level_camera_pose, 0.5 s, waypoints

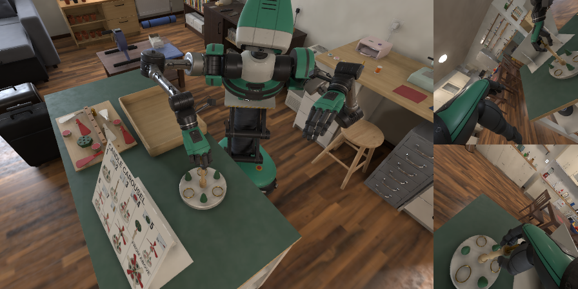R -38 648 507, -2 100 0, 52 1 -85, 20, tips 15 29 124, 24 64 125, 6 64 125, -10 40 66, -21 39 60. L 330 525 537, -9 90 -42, 70 35 62, 96, tips 15 12 123, 21 -106 124, 4 -106 125, -13 -107 122, -28 -104 102. Base. Camera 834, 2 74 67, 100 -2 0
R491662377498600500552501415020t500500500i500500500m500500500r500500500l500500500 L583631384491590458570535562096t500500500i500500500m500500500r500500500l500500500 B500500500

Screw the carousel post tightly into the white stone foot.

R491662376499600500600501492020m500499499
